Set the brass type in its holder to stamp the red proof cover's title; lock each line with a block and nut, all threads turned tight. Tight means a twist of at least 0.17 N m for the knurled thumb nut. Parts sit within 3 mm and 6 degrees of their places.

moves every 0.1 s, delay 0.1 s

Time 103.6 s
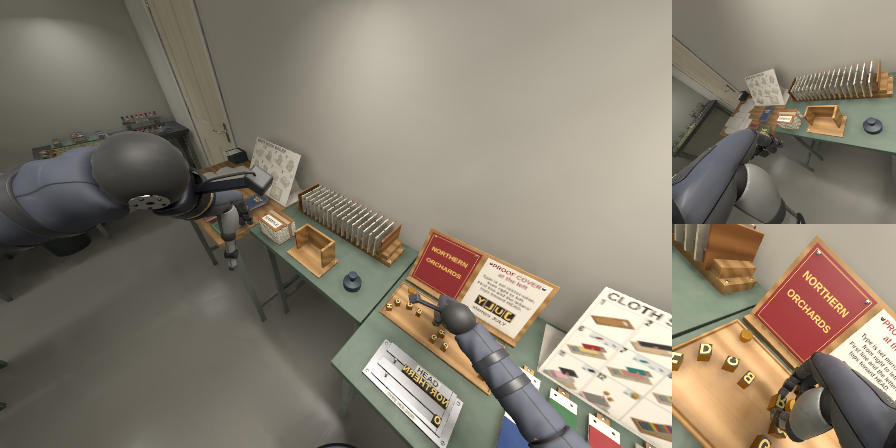C540 R582676337500600500550500587006t515532624i515562625m507544566r490540559l479540553e597629240 L455577326500600500509500400096t515512623i521394624m504394625r487393622l472396602e381547281

R492495479500469500500e541470483
R490498474500462500500e548459486
R489500471500459500500m500501499r499501499l500501499e548451493
R489500471500458501500
R488500472499458501500
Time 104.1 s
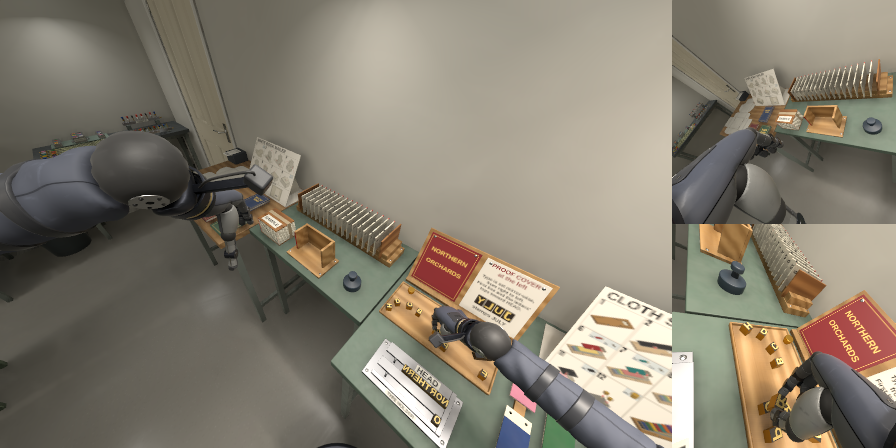C540 R576675324501600500487500599006t515532624i515562625m507544563r490541557l478541551e618611233 L455577326500600500509500400096t515512623i521394624m504394625r487393622l472396602e381547281

R488501472499459501500r500502499
R489500474500462501500
R492500476500465500500
R494500478500467500500
R494500480500470500500
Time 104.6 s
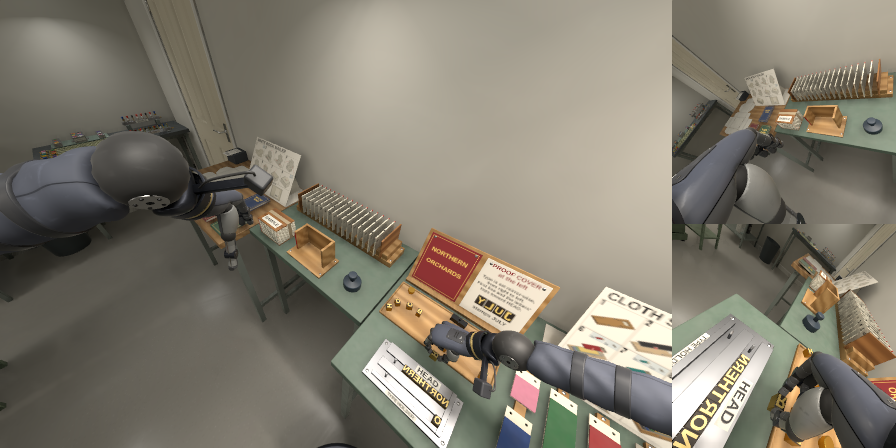C540 R571675310501600500424501565007t515532624i515562625m507545563r490543556l478542551e634584245 L455577326500600500509500400096t515512623i521394624m504394625r487393622l472396602e381547281

R493499481499471500500
R491499478499468501500
R489500474500462501500
R488500472500459500500
R488499472500458498500
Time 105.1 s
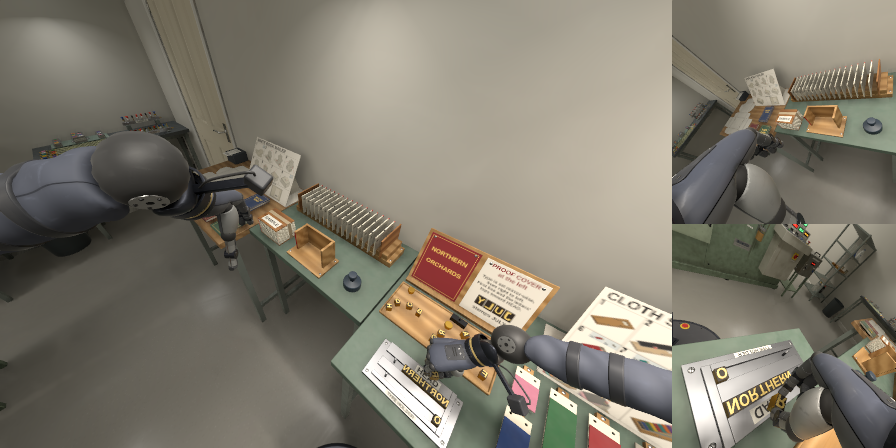C540 R566675297500600500400500507007t515532624i515562625m507545563r490543556l478542551e634581250 L455577326500600500509500400096t515512623i521394624m504394625r487393622l472396602e381547281

R488500472501458495500
R488500471502458494500
R489501475503463494500
R492502480504471494500
R495507486503481495500
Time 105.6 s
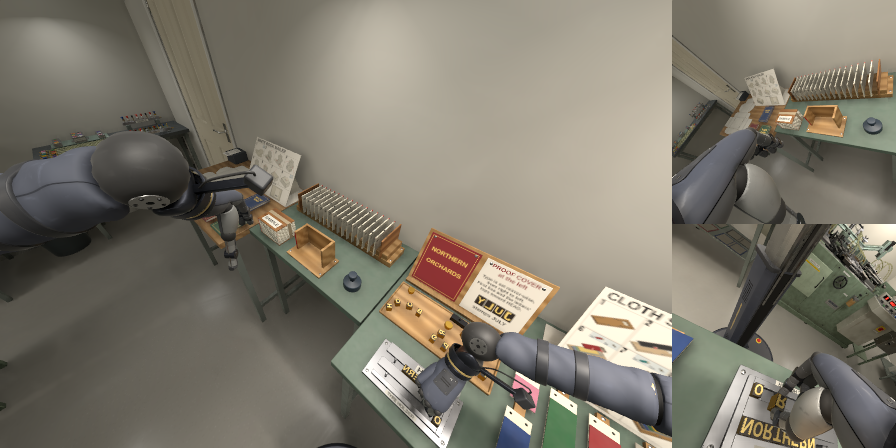C540 R560675283507599507422510438007t515532624i515562625m507545563r490543556l478542551e630590254 L455577326500600500509500400096t515512623i521394624m504394625r487393622l472396602e381547281

R497512493501489498500
R498511497500495499500
hold
hold
R500500500
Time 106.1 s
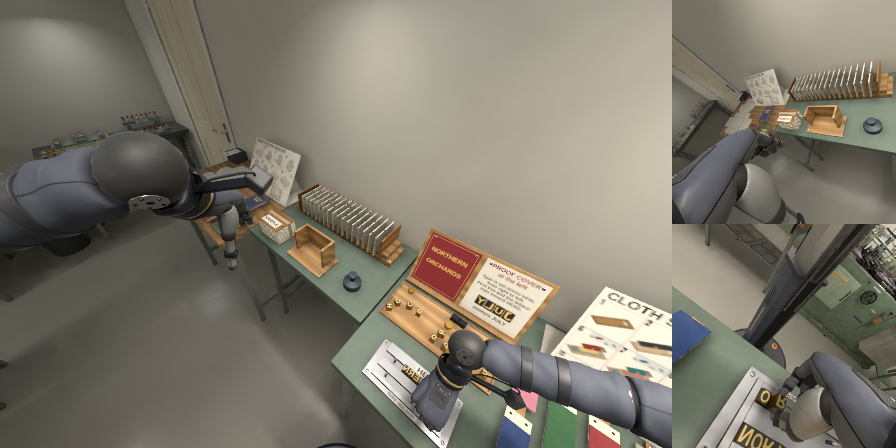C540 R559679280510599510433514427007t515532624i515562625m507545563r490543556l478542551e627596255 L455577326500600500509500400096t515512623i521394624m504394625r487393622l472396602e381547281

hold
R500501500
R500502500
R499504499
R498505498
R500504498498500502500
R503504501495500505500
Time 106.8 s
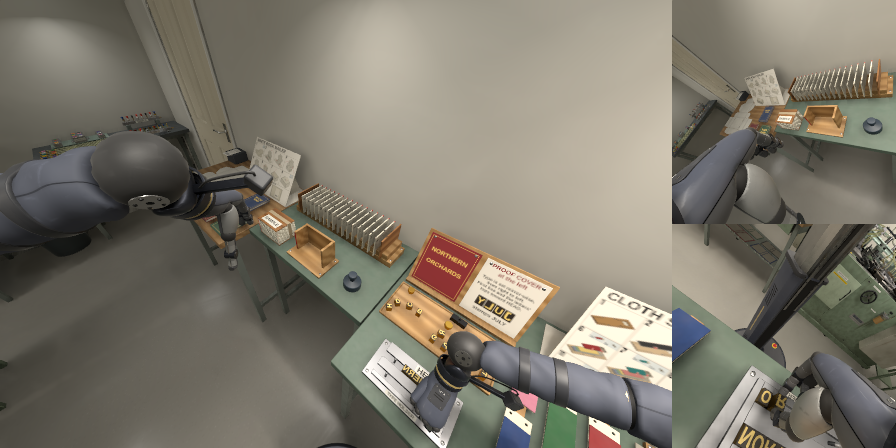C540 R558681279510599510433514427007t515532624i515562625m507545563r490543556l478542551e626597255 L455577326500600500509500400096t515512623i521394624m504394625r487393622l472396602e381547281

R504504502493500507500
R504503501494500506500t502512497
R503502500496500504500
hold
hold
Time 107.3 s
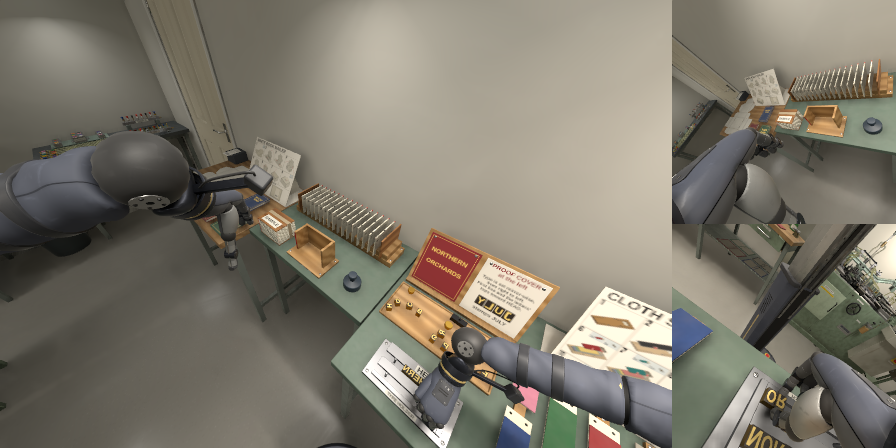C540 R560683279500600500432500427007t515532624i515562625m507545563r490543556l478542551e626597255 L455577326500600500509500400096t515512623i521394624m504394625r487393622l472396602e381547281

R500500500t502510497i502490497
Rt501504499i501496499
R501500500t500499500i500501500
Rt499498500i499502500
Rt500497500i500503500
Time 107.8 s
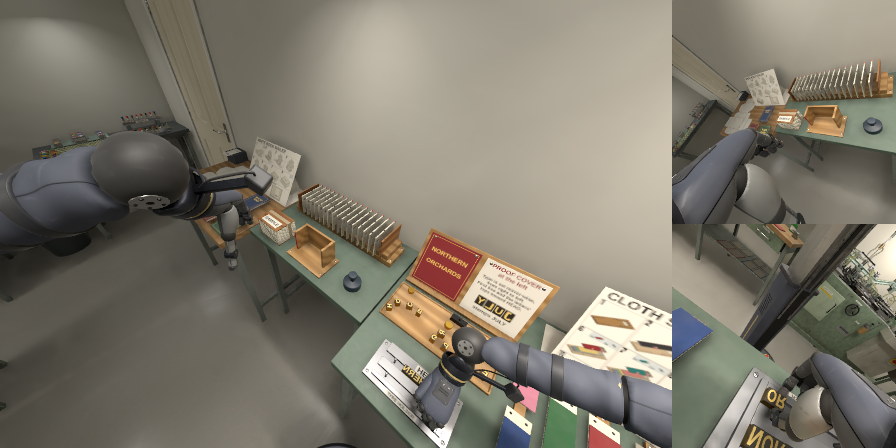C540 R560683279500600500432500427008t516531624i516563626m507545563r490543556l478542551e626597255 L455577326500600500509500400096t515512623i521394624m504394625r487393622l472396602e381547281

Rt500496500i500504500
hold
hold
Ri499502500
hold
hold
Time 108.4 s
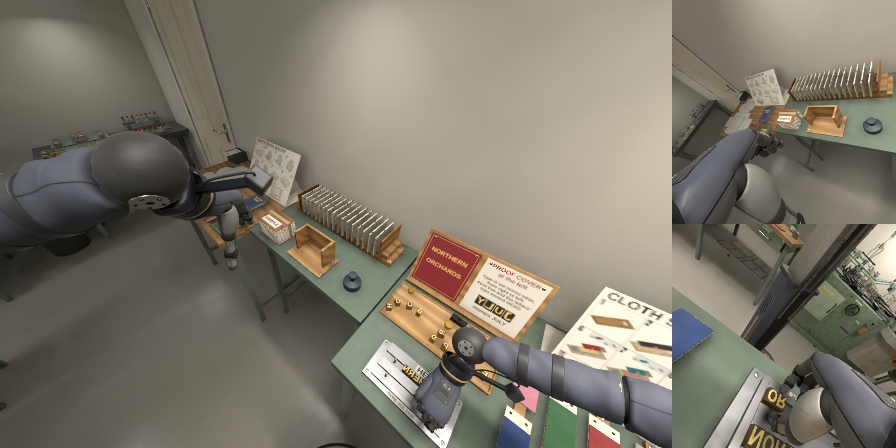C540 R560683279500600500432500427015t515526624i515568625m507545563r490543556l478542551e626597255 L455577326500600500509500400096t515512623i521394624m504394625r487393622l472396602e381547281

R500499500
R500498500
R500494500m500499503r500498502l500499502
R500489500i501499500m500500506r500499504l501498503
R500490501500501500500m500500506r500498507l501498505
R500493505500502500500i500499500m500500503
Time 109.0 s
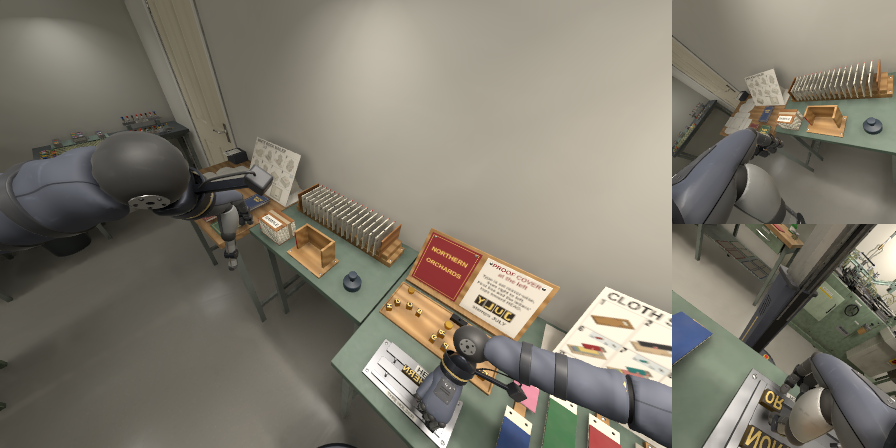C540 R560680279500600500432500427015t515526624i515568625m507544566r490542558l478540553e627596255 L455577326500600500509500400096t515512623i521394624m504394625r487393622l472396602e381547281

R501494515500506500500m499500502r500500503
R502493527500511500500m499500502r500500502l500500502
R503495539500516500500r500500502
R504499549500520500500m500500502r500500502l500500502
R505500553500522500500m500500502r500500502
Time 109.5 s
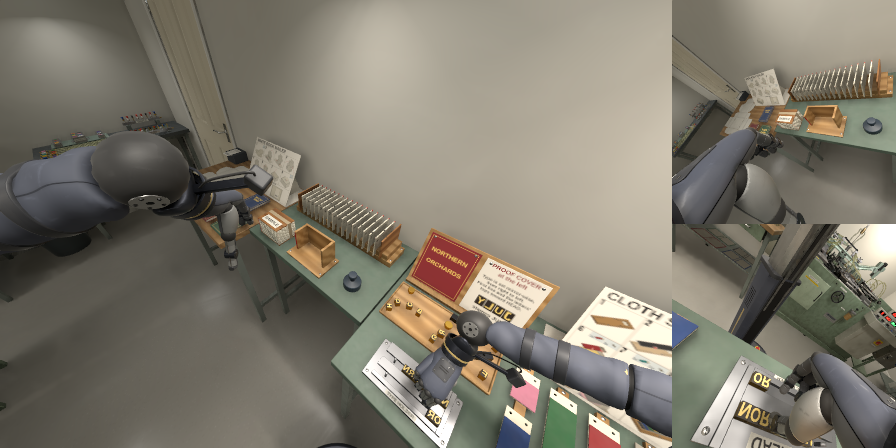C540 R561677291500600500421500439015t515526624i515568626m506544571r490541564l478539558e627595257 L455577326500600500509500400096t515512623i521394624m504394625r487393622l472396602e381547281

R505500553500523500500m500500502r500499501l501500501
R505500554501523500500m500500502
R504500554501522500500m500500502e489508517
R504499553500522500500
R504499553500522500500
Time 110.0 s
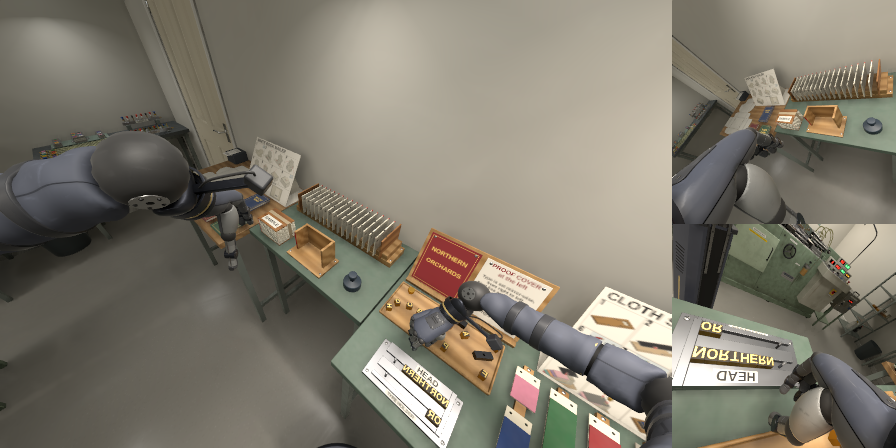C540 R564677320500600500403500478015t515526624i515568626m506543573r490540566l479539559e621601265 L455577326500600500509500400096t515512623i521394624m504394625r487393622l472396602e381547281

R505500553501522499500
R505500552501522499500
R504501544501519500500
R503503535501514500500
R502504522501509499500
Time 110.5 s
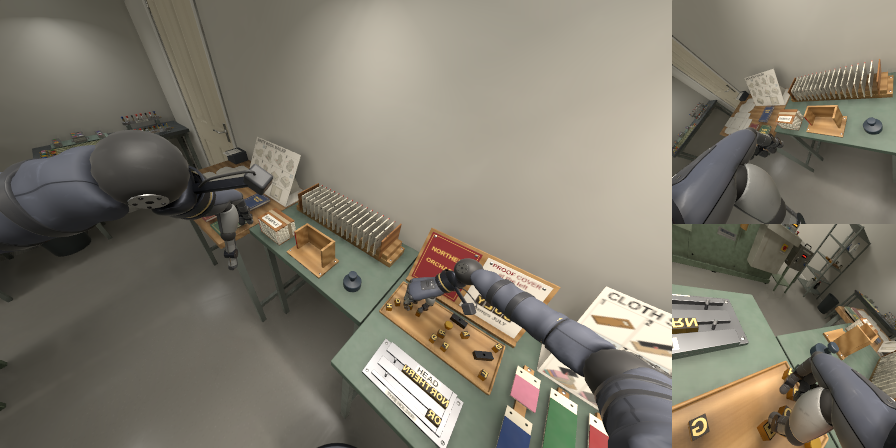C540 R566677348500600499402500518015t515526624i515568626m506543574r490540566l479539559e612605276 L455577326500600500509500400096t515512623i521394624m504394625r487393622l472396602e381547281

R501506509501504499500
hold
hold
R500500499500500500500
hold
